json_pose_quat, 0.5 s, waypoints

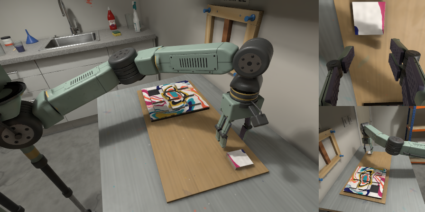R 815 -215 68, 0 0 -100, -99 14 0, 59. Base. Camera 525 -485 459, 21 78 -60, 94 -32 -8
{"arm": {"position": [0.815, -0.215, 0.068], "rotation": [0.000, -0.654, 0.756, 0.001], "gripper": 0.059}, "base": [0.000, 0.000, 0.000]}

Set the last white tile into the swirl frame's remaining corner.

{"arm": {"position": [0.813, -0.262, 0.059], "rotation": [0.000, -0.653, 0.757, 0.001]}}
